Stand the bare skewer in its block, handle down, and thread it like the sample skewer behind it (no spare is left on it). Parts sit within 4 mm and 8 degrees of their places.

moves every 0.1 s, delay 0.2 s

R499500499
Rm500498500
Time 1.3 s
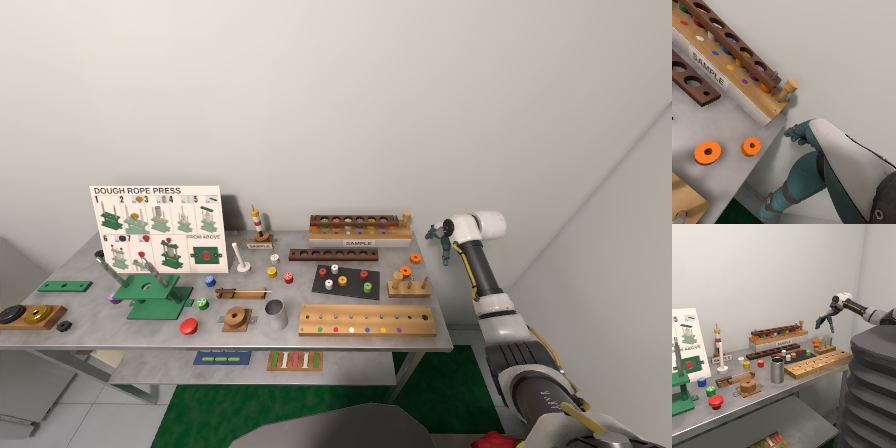C542 R583646383500600500483500599096t515488623i521606624m504606625r487607622l472604602e579615281

Ri498500500m500481499r500489501l500498501
Ri496500500m500456485r500458494l502476507
Ri495500500m502446462r502437467l506446496
Rm502461457r503451448l507440468
Ri498500500m502484471r502479458l505464455
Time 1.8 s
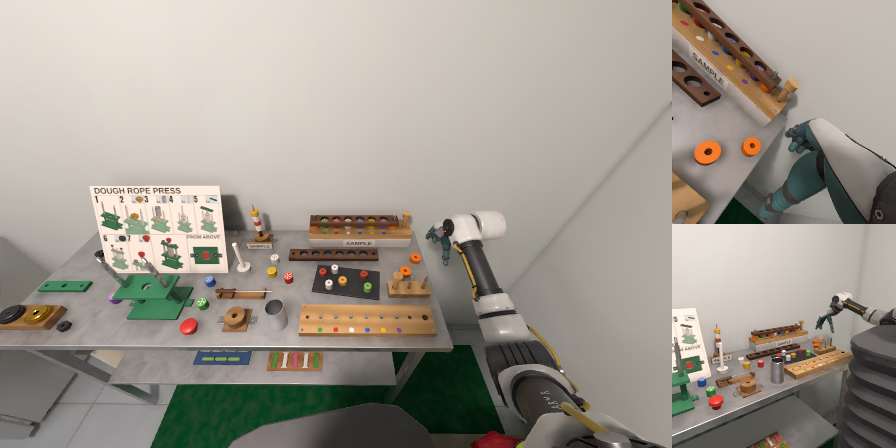C542 R583646383500600500483500599085t515488623i518605624m504570616r487575619l473587608e579614281

Rl501490466
Rm500499494l500501485
Rt500501500i500499500m500500495r500501495
R498496499t500512501i500489501l500501497
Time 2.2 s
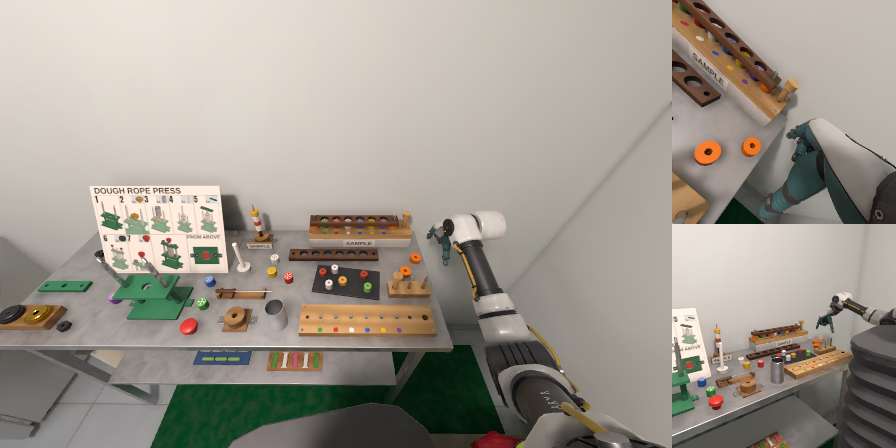C542 R583646383500600500483500599072t515488623i515605624m506544579r490539570l478538564e579614281

R497489498t500515501i500487501
R496478498t500514501i500485501
R494469498t500513500i500486500l501500500
R493466498t500513500i500487500
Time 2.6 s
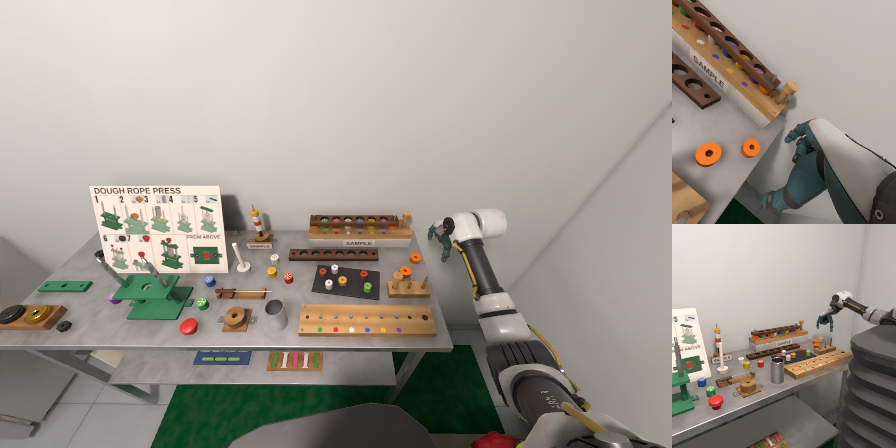C542 R582644382500600500483500599053t515501624i515593625m506544574r490540566l478539560e579614282

R493469498t500513500i500488500
R494476498t500511500i500488500
R495482499t500509500i500495500
R497488499t500503500i500495500
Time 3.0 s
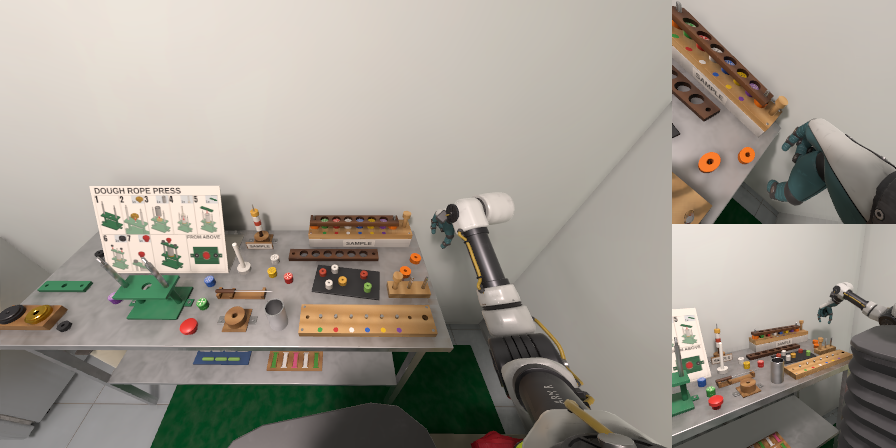C542 R580631382500600500483500599029t515516625i515576625m506544574r490540566l479539560e580612284

R498492499t500503500
Rt500503499i500496499
Rt501515496i501485496m500500498r500500498l500500498
Rt500506499i500494499m500500499r500500499l500500499
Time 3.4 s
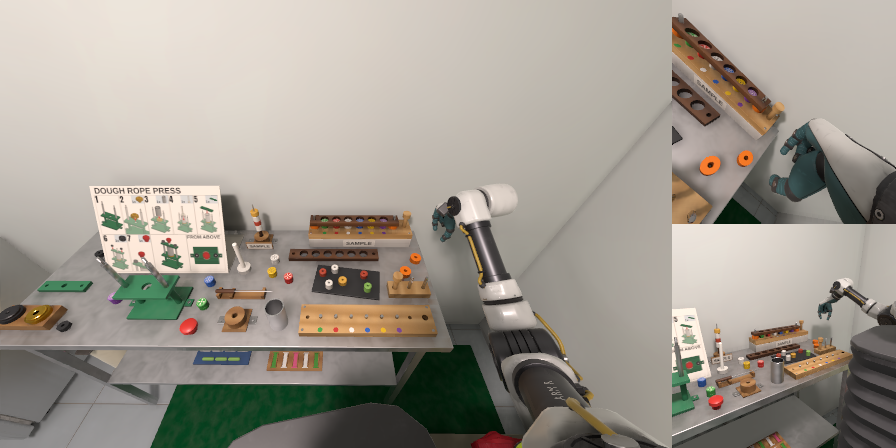C542 R579626382500600500483500599019t515522624i516570625m506544574r490540566l479539560e580611285

Rt501512497i501489497m500500497r500500498l500500498
Rt499492502i499509502m500500501r500500501l500500501
Rm500500502
Rt499491502
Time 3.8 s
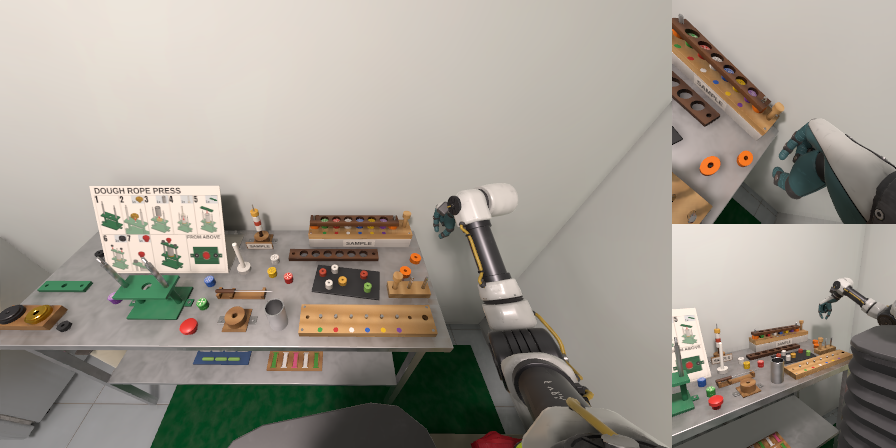C542 R579626382500600500483500599002t516534622i516559623m506544572r490540564l479539558e580611286

R498500498
hold
R498500498
R499500498
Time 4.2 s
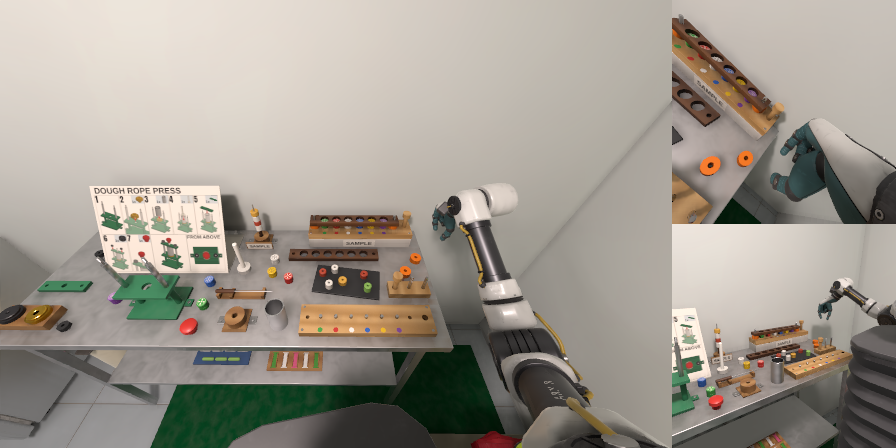C542 R579626382500600500483500599017t515524624i515569625m506544574r490540566l478539559e580611285

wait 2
B500501501
B499507506
B498517515
B497529525
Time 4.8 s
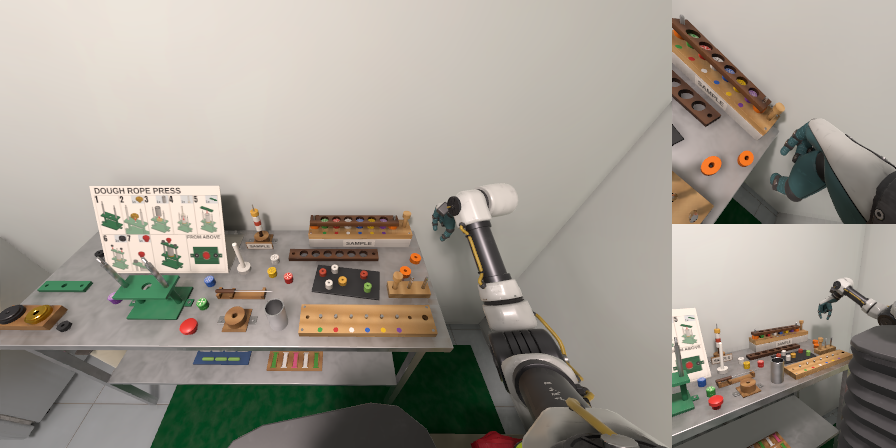C542 R579626382500600500483500599017t515524624i515569625m506544574r490540566l478539559e580611285

B496540535
B495549542
B494555548
B492559552
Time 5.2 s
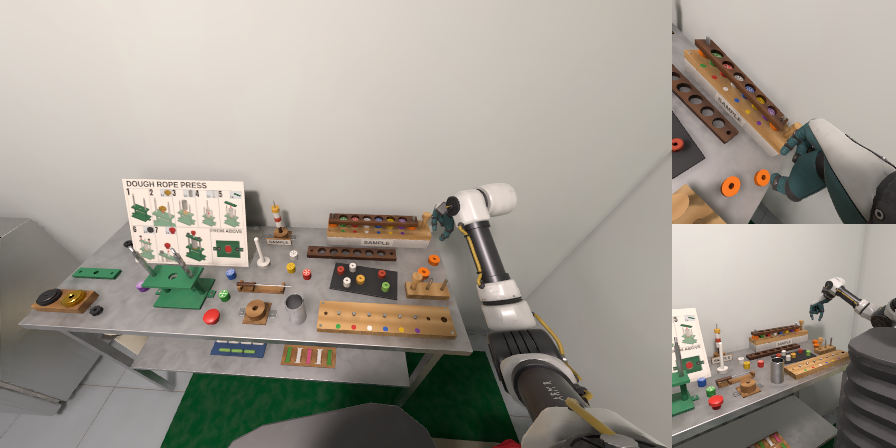C542 R578626382500600500483500599017t515524624i515569625m506544574r490540566l478539559e578611285

B492562555
B492562554
B492558552
B493554549
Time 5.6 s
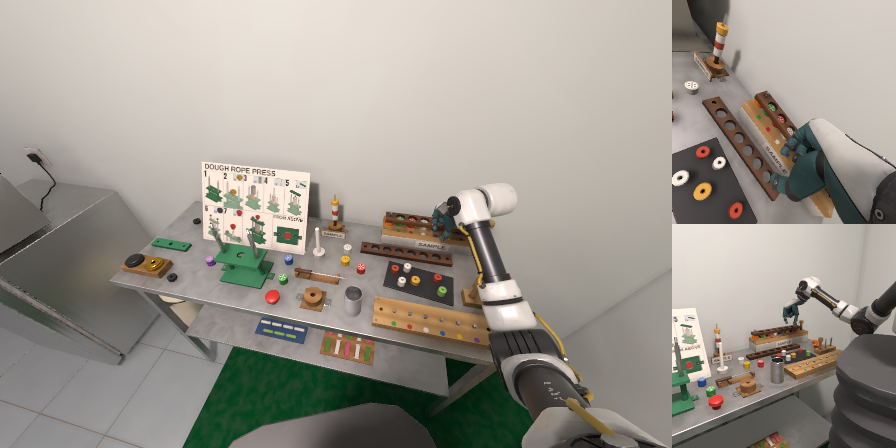C542 R579626381500600500483500599017t515524624i515569625m506544574r490540566l478539559e580611284

B494547542
B495539534
B497529526
B499518516
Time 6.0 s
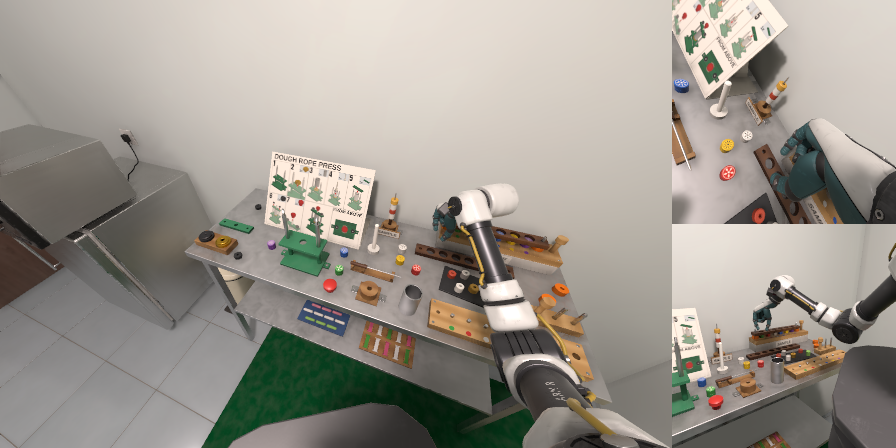C542 R580626382500600500483500599017t515524624i515569625m506544574r490540566l478539559e582611285

hold
hold
hold
hold
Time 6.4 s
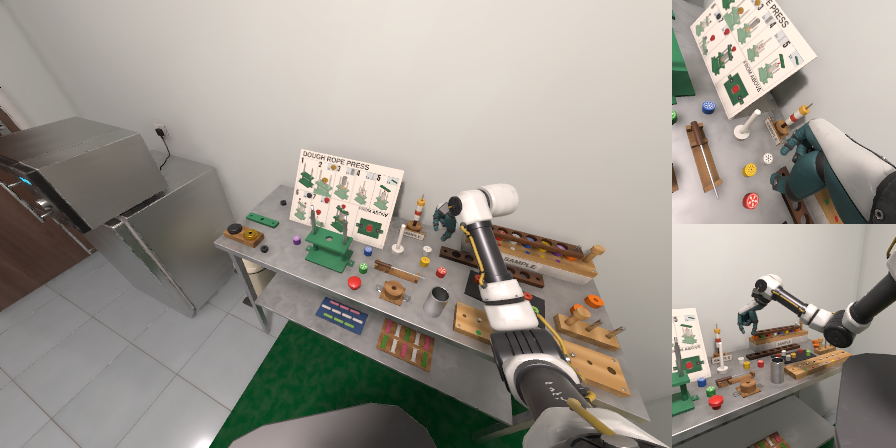C542 R580626382500600500483500599017t515524624i515569625m506544574r490540566l478539559e583611286

hold
hold
hold
hold
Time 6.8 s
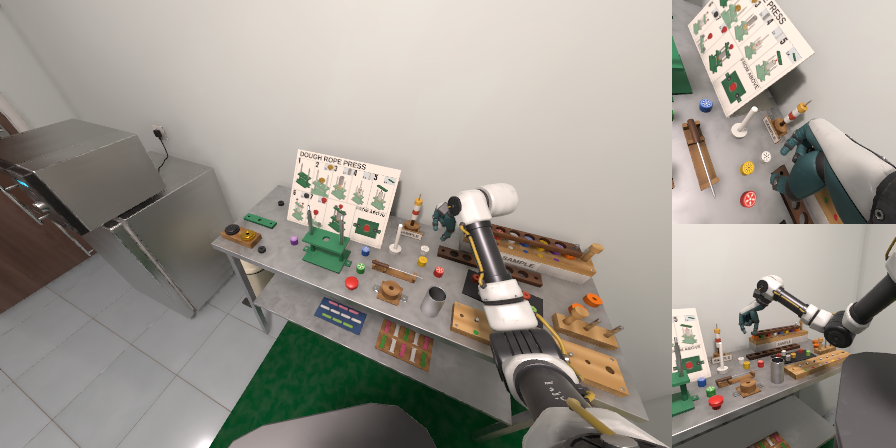C542 R579626382500600500483500599017t515524624i515569625m506544574r490540566l478539559e580611285

hold
hold
hold
R493504498500502502500
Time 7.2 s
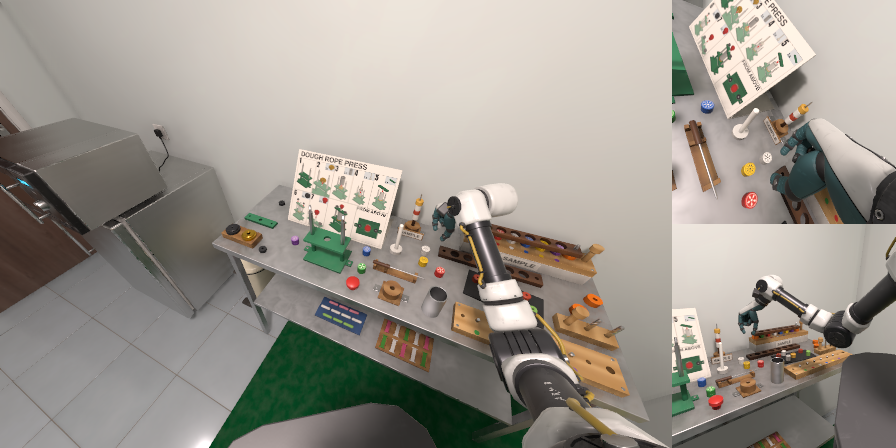C542 R579626382500600500483500599017t515524624i515569625m506544574r490540566l478539559e581611285

R487509496501504504500
R482515495501506507500
R480518494502508510500
R479518493502511512500
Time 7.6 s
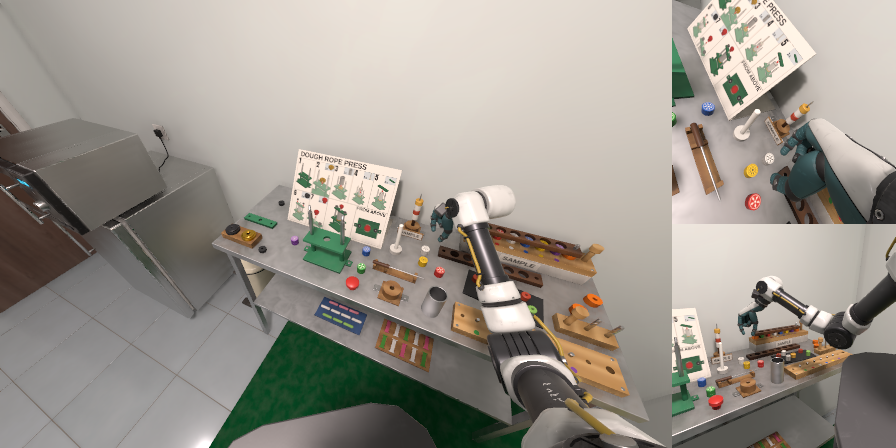C542 R577628381497600500486500599017t515524624i515569625m506544574r490540566l478539559e580612284

R480517492502512514500
R481515492502512515500
R482515492502512515500
R482514492502513514500
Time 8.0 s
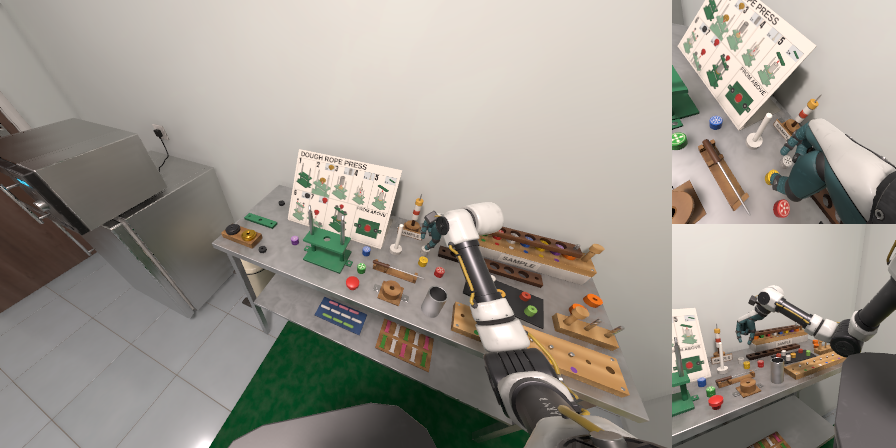C542 R569634379482598504500496600017t515524624i515569625m506544574r490540566l478539559e578617278

R482514492502513514500
R482515493502512514500
R482517493502512515500
R481518494502512514500
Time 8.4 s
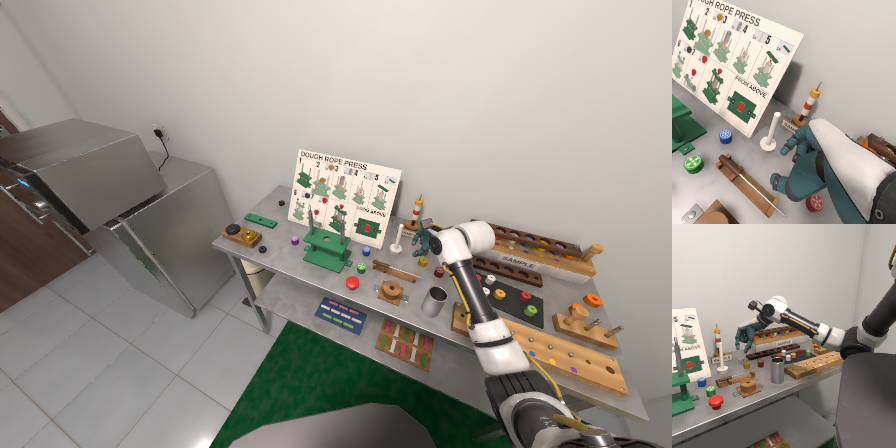C542 R561640377464593511518495598017t515524624i515569625m506544574r490540566l478539559e577622270

R480519496502512513500
R481520498502510511500
R483520500502507508500
R487516502501504505500
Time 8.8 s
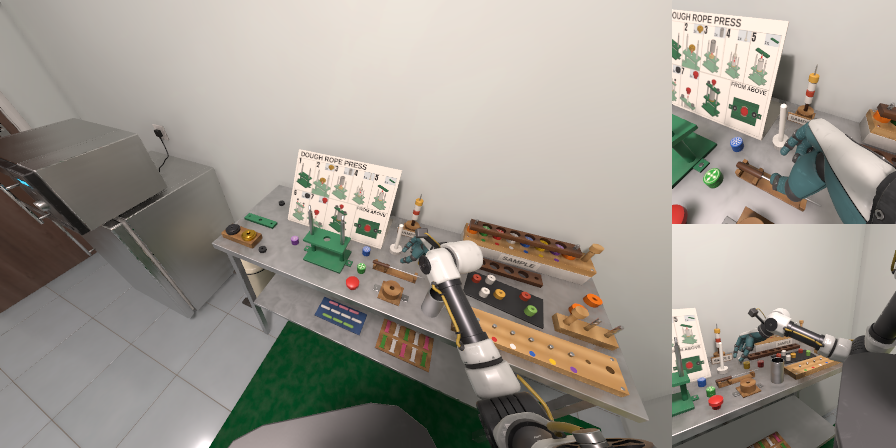C542 R554646375449584521535498594017t515524624i515569625m506544574r490540566l478539559e572627263

R490513503500502503500
R493509502500501501500
R496506501
hold
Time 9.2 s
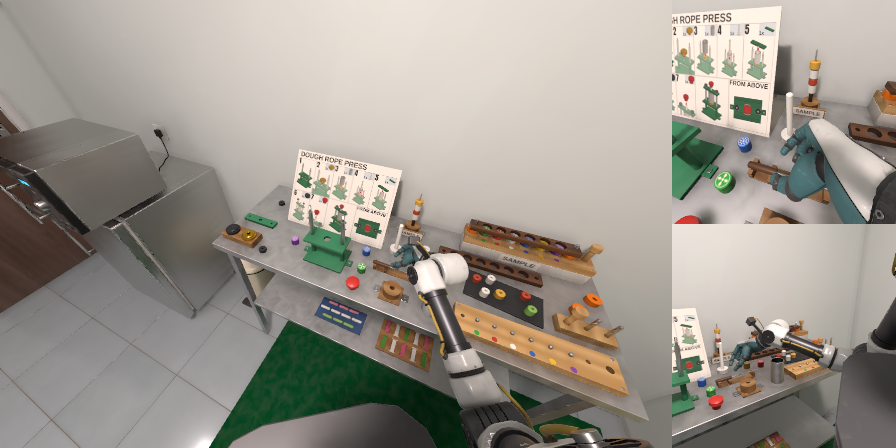C542 R548652376444579525541500591017t515524624i515569625m506544574r490540566l478539559e565630261

hold
hold
R494508502t501505500i500496500
R488515505
R485520507t500505500i500496500
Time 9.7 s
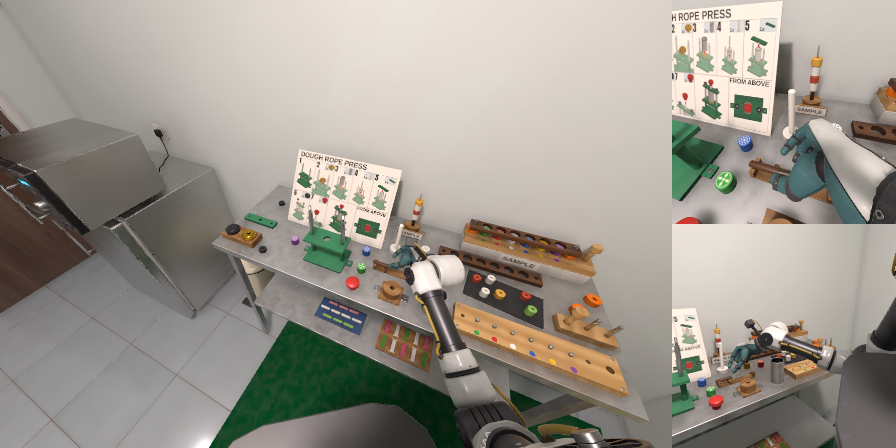C542 R547654377444579526542500591017t515524624i515569625m506544574r490540566l478539559e564630261

R486518507t500504500i500496500
R490515504t500503500i500496500
R493509502t500503500i500496500
Rt500504500i500496500
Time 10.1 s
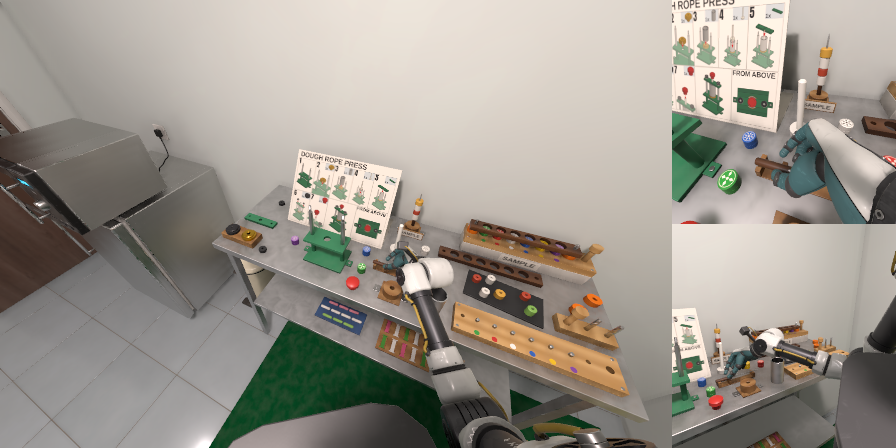C542 R543660379444579525542500591009t515530624i516565625m506543574r490540566l478539559e557631263

R498502500i500496500
Rt499504500i500495500
Rt499500500i500498500
Rt500504499i500496499m500500499
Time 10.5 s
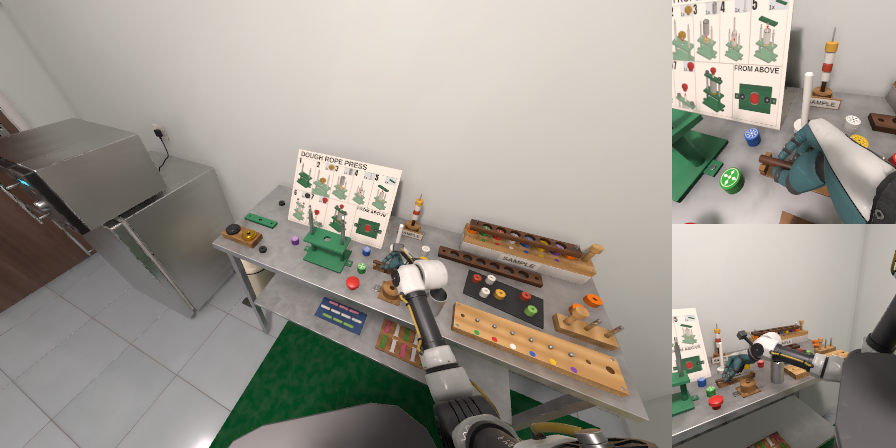C542 R541662380444579526542500591003t515534624i516560625m506544574r490540566l478539559e555631264

Rt501509497i501492497m500500497r500500497l501500497
hold
Rt501510497i501491497m500500497r500500497
Rm500500497r500500497l501500498
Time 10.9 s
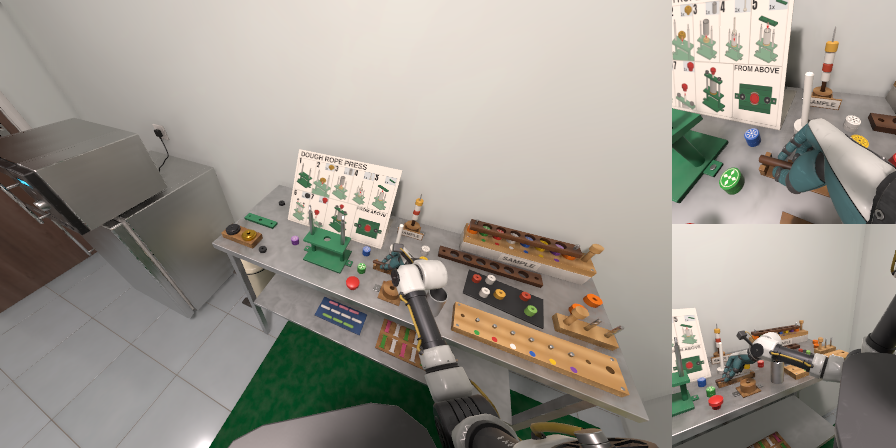C542 R541663380444579526542500591002t515534624i516558626m506544573r490540565l479539559e555631264

R500496499m500500497l501500498
R500489499m500500497r500500497l500500498
R499481499501499498500
R499478499503496494500m500500497r500501497l500500498
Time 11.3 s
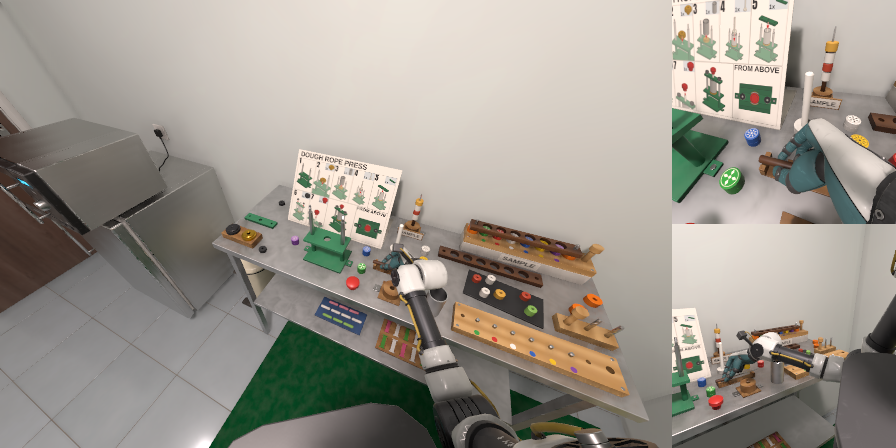C542 R541662380444579526542500591001t515535624i516558625m506544569r490540561l479539555e555631264

R498476497505491489500
R498477493507486483500m500500497r500501498l500501498
R498479489509482479500
R498482487510481478500m500501498r499501499l500501499
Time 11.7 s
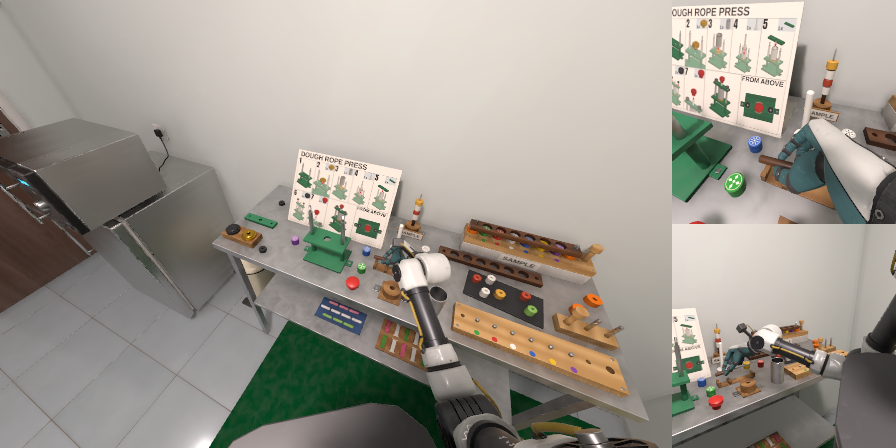C542 R541654379449582526536494593001t515535624i516558625m506544566r490540558l479539553e556631264

R497484486510481478500
R497485485510481477500
R497487484511481477500m500500499r500502499l500501499
R498489484510481477500
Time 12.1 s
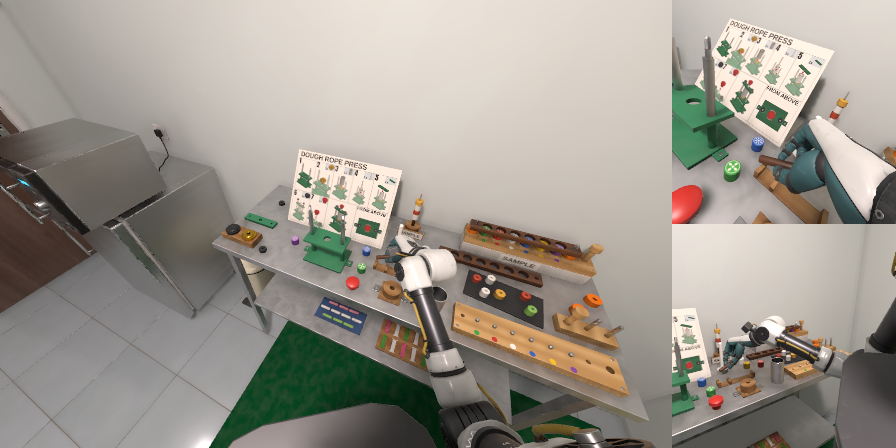C542 R542647375468591526508475596002t515535624i516558625m506545564r490541557l478541552e557632261

R498492483510481477500
R498493483510481477500
R498495483510481477500
R498496483510481478500
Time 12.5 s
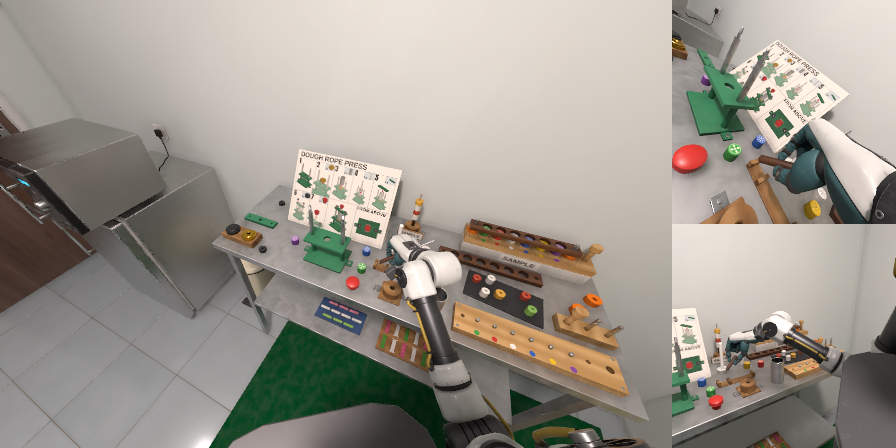C542 R542642369490593534474464590002t515535624i516558625m506545563r490543556l478542551e558633256

R498498483510481478500
R499500483510481477500
R499502484510481477500
R499504485510481477500
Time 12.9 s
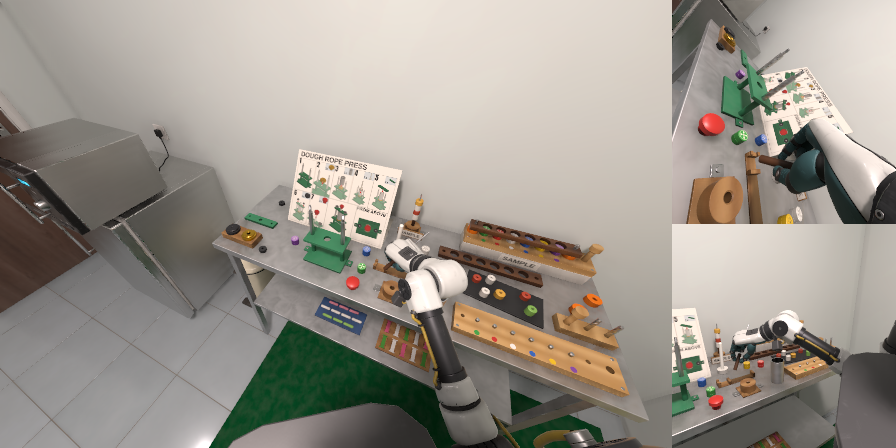C542 R542640363508588547441466574002t515535624i516558625m507545563r490543556l478542551e560633250

R499507486510481477500
R499510486510481478500
R499511489509483480500
R499512492507486483500
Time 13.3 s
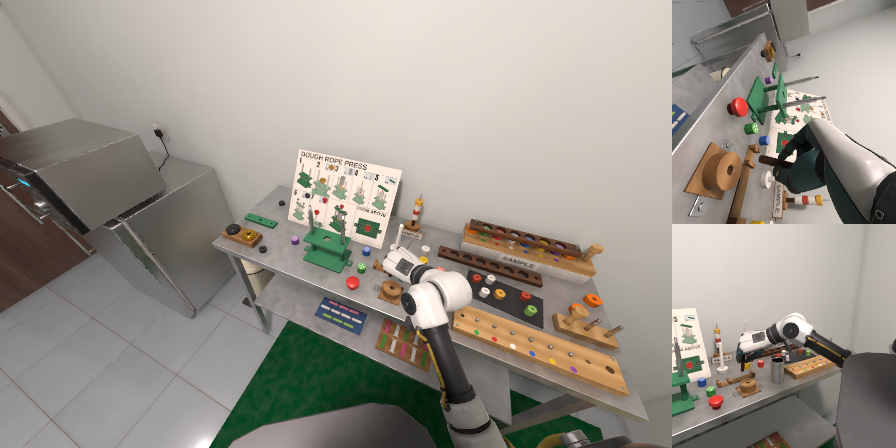C542 R543640357520576562416480551002t515535624i516558625m507545563r490543556l478542551e561634243

R499512495505490488500
R499513497503494492500
R500511499502497496500
R499509500t502509498
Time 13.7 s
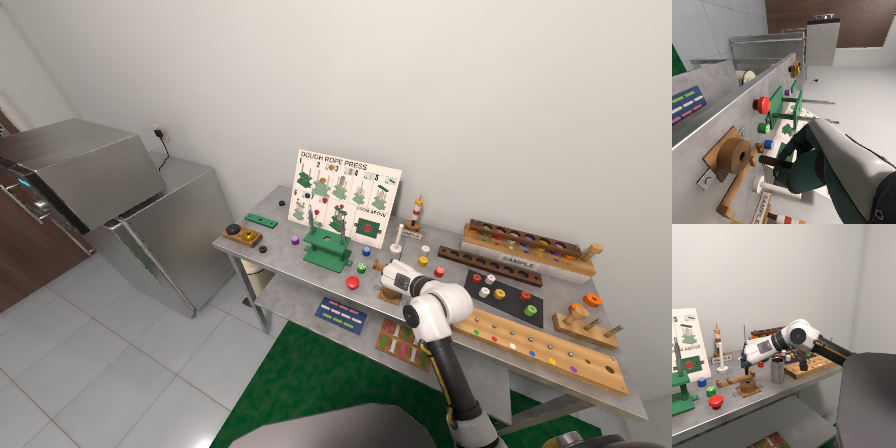C542 R543644354523564574405497532002t515535624i516558625m507545563r490543556l478542551e563633238

hold
R499503500
hold
hold
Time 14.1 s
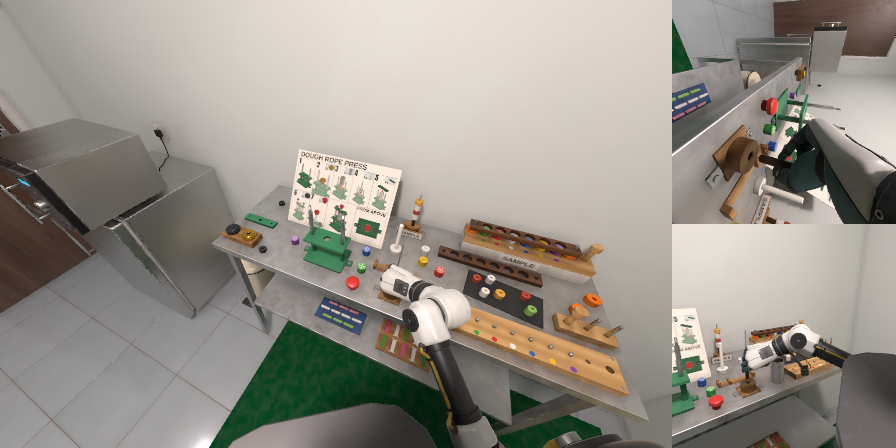C542 R543647354523562575404500529002t516535624i516558625m507545563r490543556l478542551e562633236

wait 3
R498501501
hold
R499501501
hold
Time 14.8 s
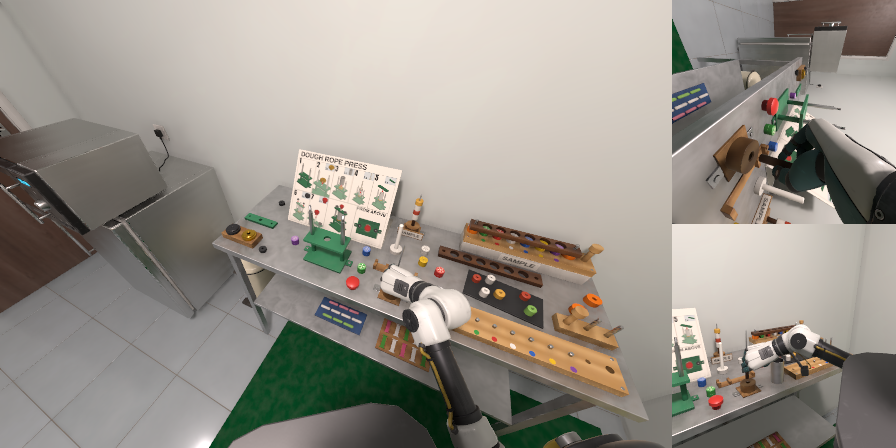C542 R543647354523562575404500529002t516535625i516558625m507545563r490543556l478542551e562633236

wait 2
R499504500500500499500
R500507500500500498500
R500510500
R499510500
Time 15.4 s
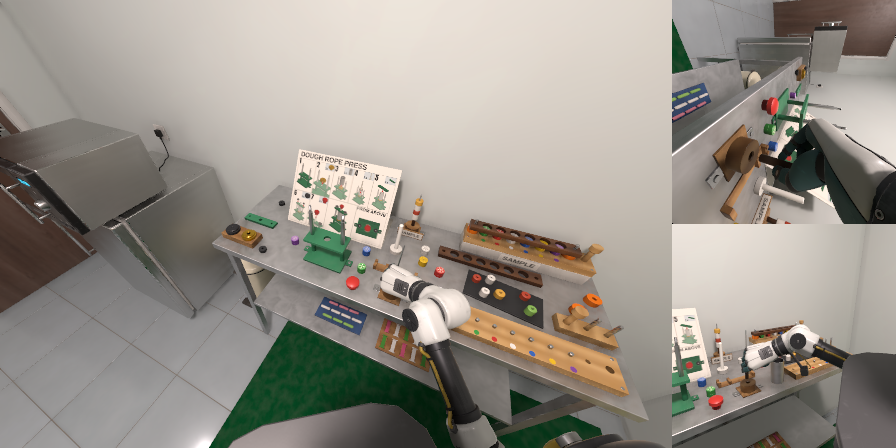C542 R543648354523562575404500529002t516535625i516558625m507545563r490543556l478542551e562633236

R499511500
R499512500
R499514500
R499513500
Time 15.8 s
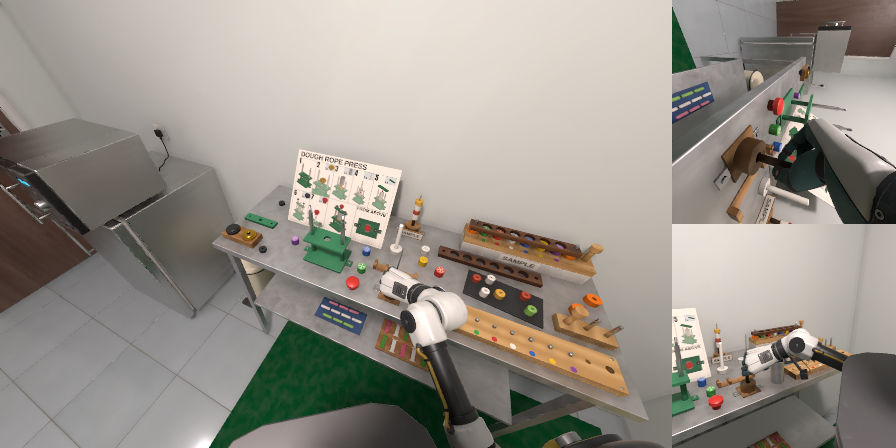C542 R543651355524561575404501529002t516535625i516558625m507545563r490543556l478542551e561634236

R499512500
R499510500
R499507501
hold
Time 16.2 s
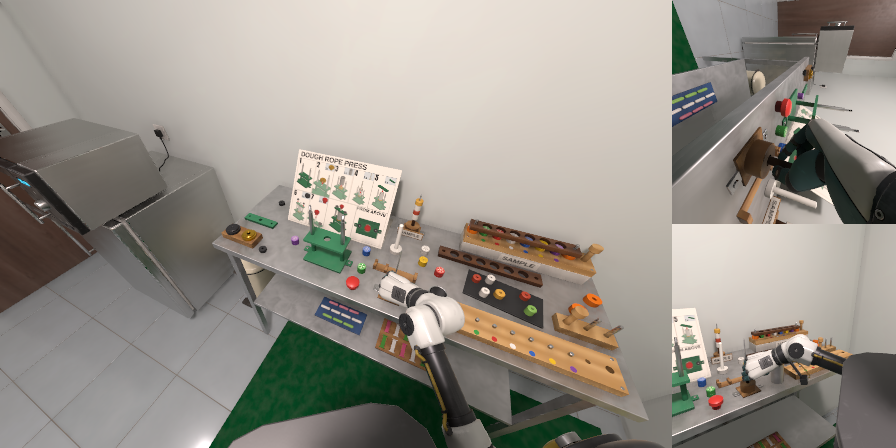C542 R543656354524561575404501529002t516535625i516558625m507545563r490543556l478542551e560634235

hold
R499502501
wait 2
Rt500505499i500496499
R499503501t500499500i500499500
Rt500498500i500502500
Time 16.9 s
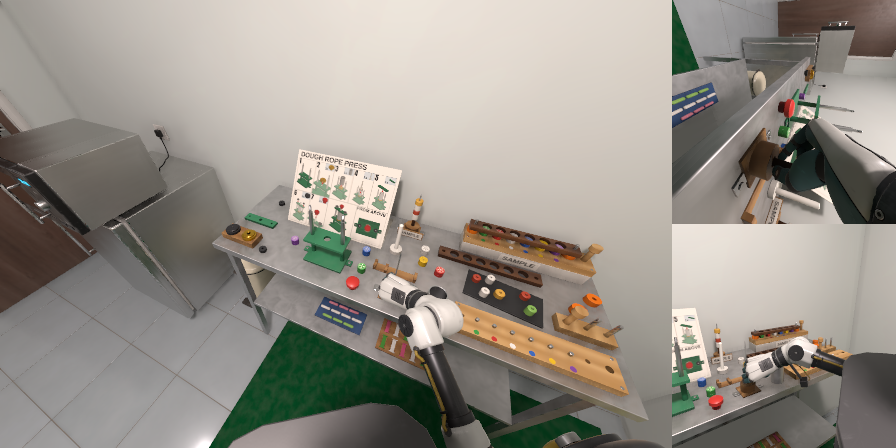C542 R543658355524561575404501529002t516535625i516558625m507545563r490543556l478542551e560634235

R499501500t500496500i499504500
R497495495t500490500i499511500m500500502r500499502l500499501
R495490488t500485500i500515500m500497504r500500504l501497503
R493485482499501501500t500489500m500500505r500499504l501498505
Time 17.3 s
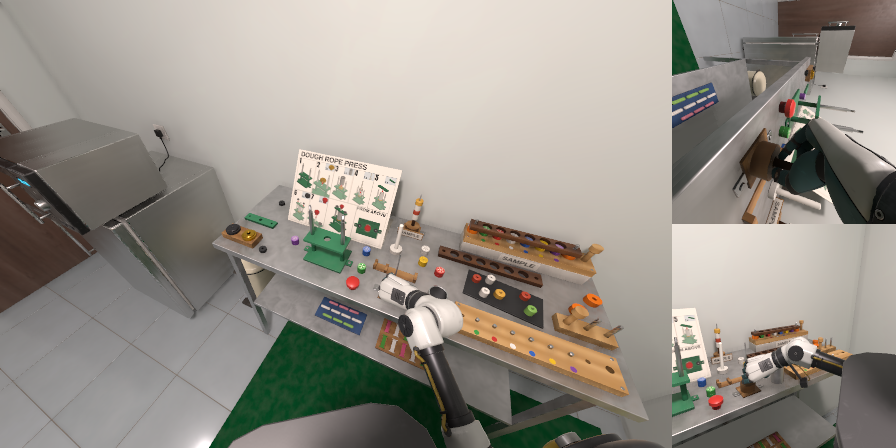C542 R543658354524561575404501529007t516531625i515561626m507545563r490543556l478542551e560634234

R495481480498502502500i500506500m500499507r500497504
R507477487493507508500m500500506r500498504l500500502
R522475497488512514500m500500505r500499505l500500502
R536477509486514517500r500501503
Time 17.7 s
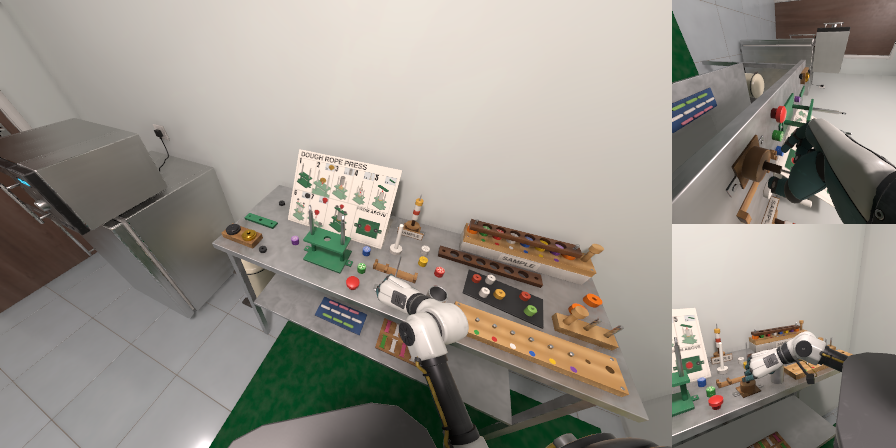C542 R542651348524563574405499531025t516519625i515575626m507543570r490540561l478539556e559634230

R543482516487514516500m500500502r500500502l501500502
R547487520487514516500r500500501
R547489520487514516500l500500502
R550490519487514516500
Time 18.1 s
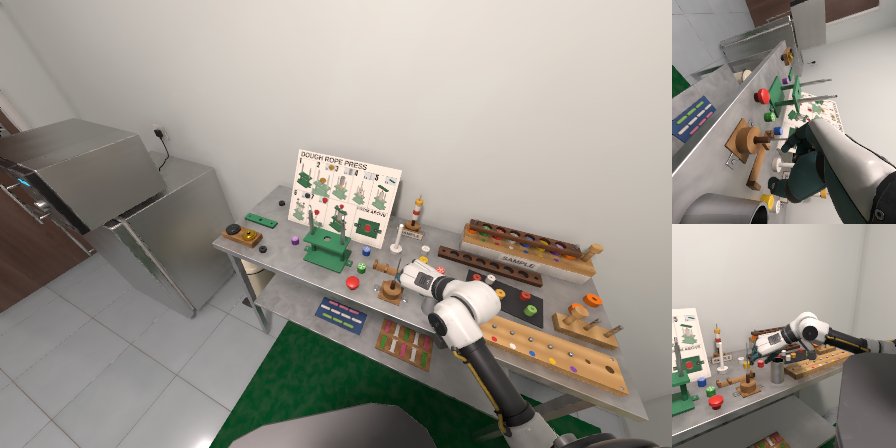C542 R556643350520580556414487549026t516518625i515575626m507543574r490540565l479539558e584625236

R553491518487514516500l500500501
R556493516486514516500
R557495515486514516500
R557496512486515516500
